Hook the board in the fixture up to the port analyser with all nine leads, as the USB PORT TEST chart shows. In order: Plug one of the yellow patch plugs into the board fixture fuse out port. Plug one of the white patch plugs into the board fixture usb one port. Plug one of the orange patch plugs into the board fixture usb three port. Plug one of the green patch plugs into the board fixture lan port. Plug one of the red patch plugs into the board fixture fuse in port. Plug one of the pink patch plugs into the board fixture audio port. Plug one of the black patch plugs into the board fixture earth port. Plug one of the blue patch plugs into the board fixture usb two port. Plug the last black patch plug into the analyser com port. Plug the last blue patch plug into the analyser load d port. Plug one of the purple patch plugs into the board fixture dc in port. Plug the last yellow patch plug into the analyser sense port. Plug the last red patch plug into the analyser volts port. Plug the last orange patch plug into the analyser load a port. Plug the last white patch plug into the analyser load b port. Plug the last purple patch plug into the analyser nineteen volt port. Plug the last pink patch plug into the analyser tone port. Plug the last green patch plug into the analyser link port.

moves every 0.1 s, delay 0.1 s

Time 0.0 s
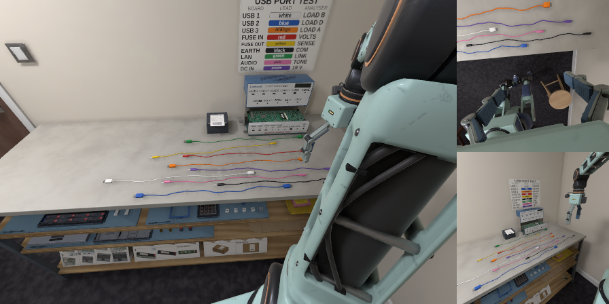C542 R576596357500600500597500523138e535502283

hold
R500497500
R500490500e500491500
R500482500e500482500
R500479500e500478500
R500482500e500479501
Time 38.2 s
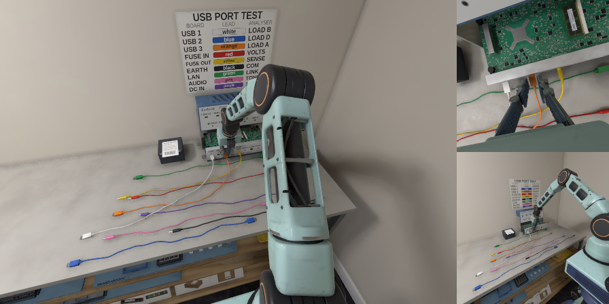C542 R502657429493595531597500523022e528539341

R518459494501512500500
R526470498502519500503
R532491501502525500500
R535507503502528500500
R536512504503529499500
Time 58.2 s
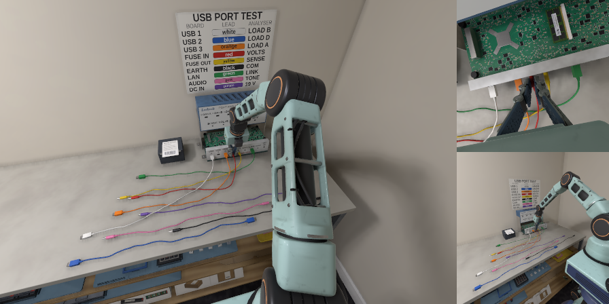C542 R510660433493595530597500523009e534543344

R500500499
R500500498501500500500
hold
hold
R500499499499500500510
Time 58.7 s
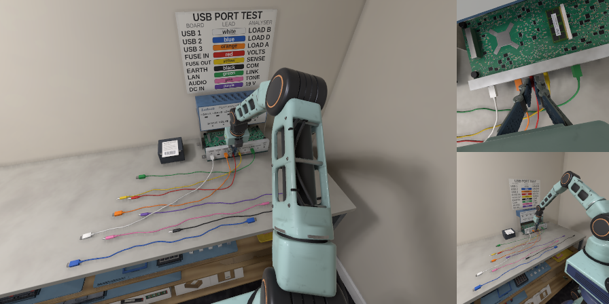C542 R510660433493595531597500523009e535542343

R500499499499500500508
hold
hold
R502493497500501500500
R503480491500502500500
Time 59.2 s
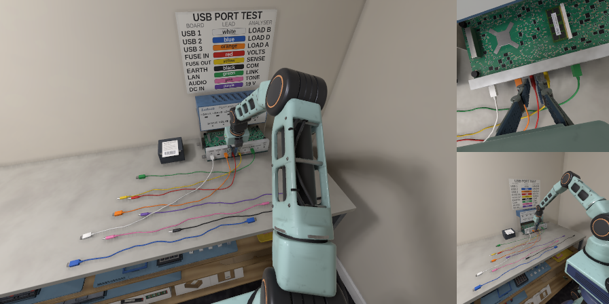C542 R510659432493595530597500523017e535541342

R508473482500508500500
R513478471500518500500
R517487464500525500532
R517496464499527500500
R518501466499528500500
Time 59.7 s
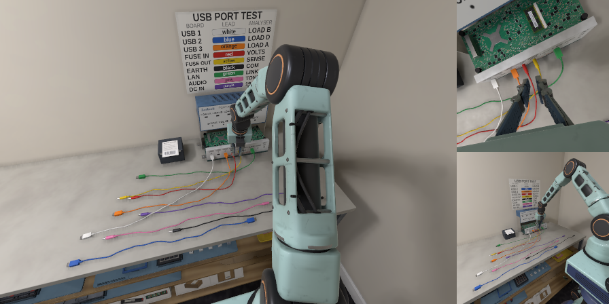C542 R515649421500595532600500499019e530528332

R517503467499528500500
R517503466499528499500
R518503465499528499500e481491486
R517503466499527500500e485493488
R518503466499527500500e484494489
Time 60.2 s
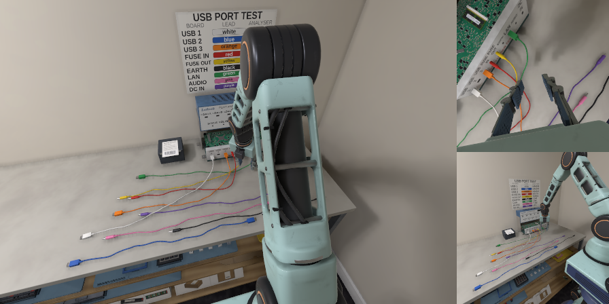C542 R524650402516595527586501449049e518520323

R517503466499528500500e484495490
R517502466499528499500e486496490
R517503465499527499500
R517506463499528500500
R517512465499524500500
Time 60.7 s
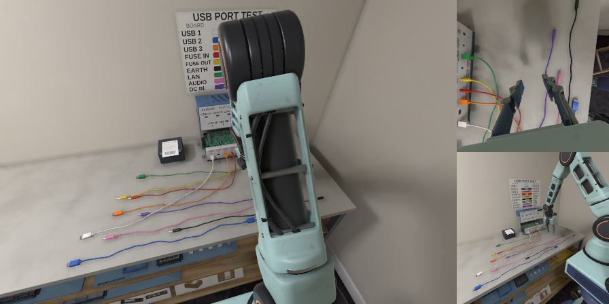C542 R534652383527595516549501413049e511517317

R516519468499517500500
R512521476499510500500
R507518485
R503512492500501499500
R501507496
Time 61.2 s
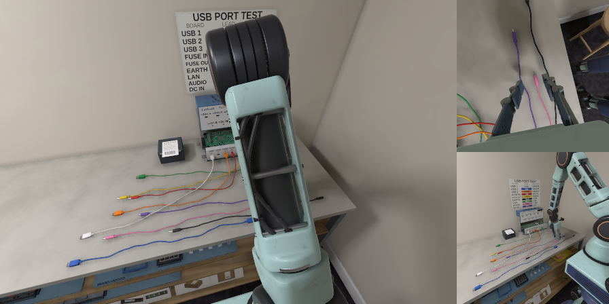C542 R541661367529595507523500403049e507520319

hold
R501501500
hold
R500500500
hold
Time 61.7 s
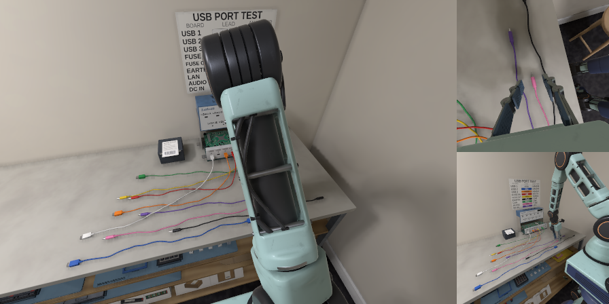C542 R541663367530595507523500403049e506520320

R499501500500501500470
R497504499500502500500
R497508499500503500500
R499511500
R500511500500500500487
R500508500
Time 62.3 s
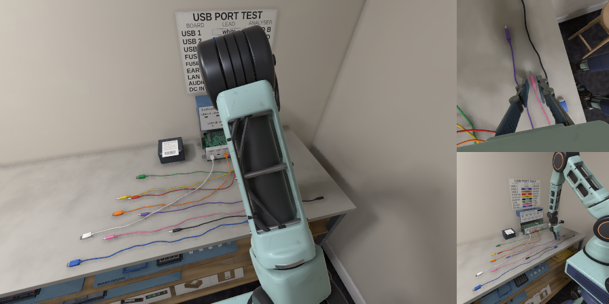C542 R540666367530595506520500402019e504523322

R500505500500500500484
hold
hold
hold
hold
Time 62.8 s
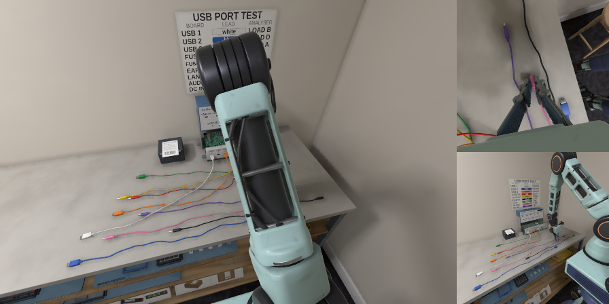C542 R540668367530595506520500402009e504524323

hold
hold
hold
R500483501500499500500
R500467505500496500500
R501463517500487500500
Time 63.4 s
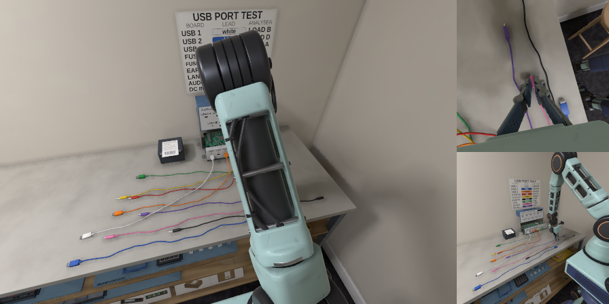C542 R540663367530595507521500402009e506519318

R504470530500478500500
R504482538500474500500
R505493538500472500500
R504499539500471499500
R504500539501471500500
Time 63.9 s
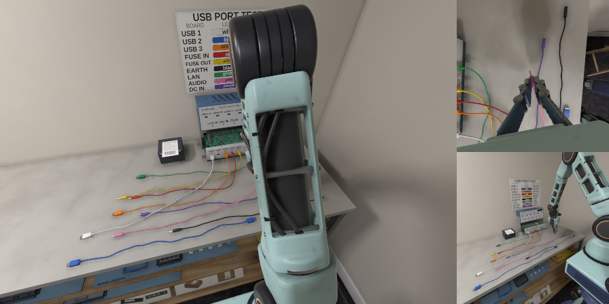C542 R542652384525595518561499421009e518517319

R504499539501471501500
R504498538501471501500
R504498537501471500500
R504498538501471500500
R504499538500471501500
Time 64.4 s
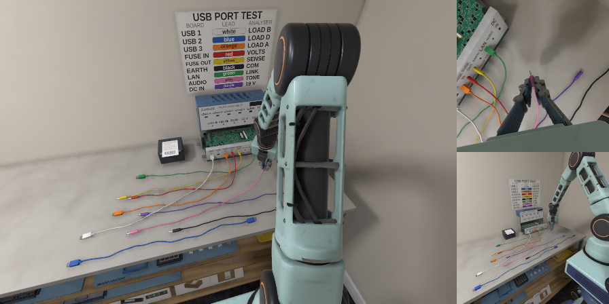C542 R544652403513595528591499459009e532521324

R504500538500471501500
R503502540501471501500e545528515
R502506541501472500500e540535518
R500513537501479500500
R497519530501488500500
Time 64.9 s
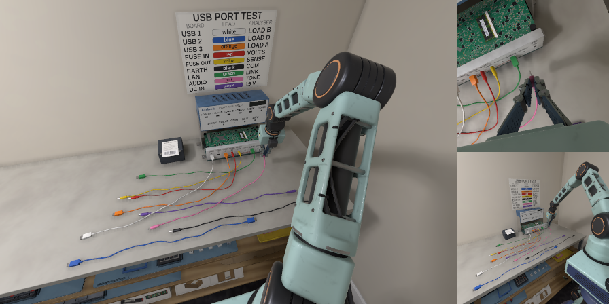C542 R546652425497595530599500512008e555535333

R496517519501495500500
R497512511
R498506506
R498501505501500500500
R498500504
